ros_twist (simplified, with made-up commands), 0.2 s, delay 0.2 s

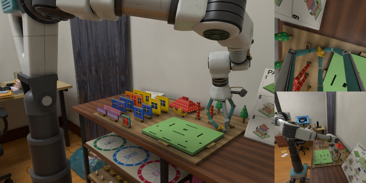R 617 -346 31, 24 2 -97, -94 27 -22, 31, tips 0 -22 199, 19 11 199, -19 11 199. Base. Camera -210 -776 432, 62 74 -26, 76 -65 -4

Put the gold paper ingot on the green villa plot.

twist: {linear: {x: 0.002, y: -0.002, z: 0.064}, angular: {x: 0.02, y: -0.01, z: -0.04}}
gripper: {position: 0.016}
thumb: {thumb_x: 0.000, thumb_y: 0.000, thumb_z: 0.000}
index: {index_x: 0.000, index_y: 0.000, index_z: 0.000}
middle: {middle_x: 0.000, middle_y: 0.000, middle_z: 0.000}
cmd_vel: {linear: {x: 0.000, y: 0.000}, angular: {z: 0.00}}
